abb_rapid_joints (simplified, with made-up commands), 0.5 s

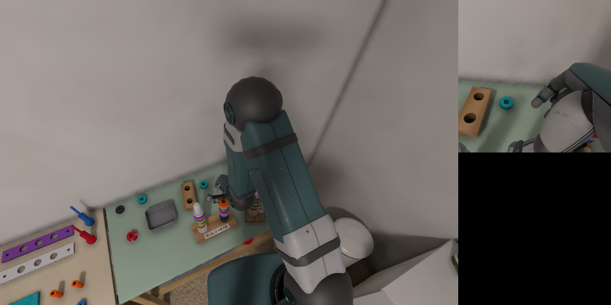R joints -18 46 139 -48 37, 450 163 237, 7 40 -91, 98 -18 0, 35, tips 15 12 125, 15 81 126, 7 44 74. Torso joints 827. Base. Camera 14 163 1033, 62 -7 -78, -12 -99 0
MoveAbsJ [-18.3,46.2,138.9,-48.1,36.7], v10, fine, tool0;
g_MoveTo 35.1;
Set_thumb [15.1,12.3,124.6];
Set_index [15.4,81.2,125.6];
Set_middle [6.6,43.7,73.9];
Set_torso [826.9];
Set_base [0.0,0.0,0.0];

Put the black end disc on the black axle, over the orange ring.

MoveAbsJ [-29.7,44.1,123.4,-29.4,33.2], v300, fine, tool0;
g_MoveTo 35.4;
Set_thumb [15.2,11.7,124.6];
Set_index [15.3,81.9,125.6];
Set_middle [6.7,43.7,74.1];
Set_base [-0.1,0.0,0.0];
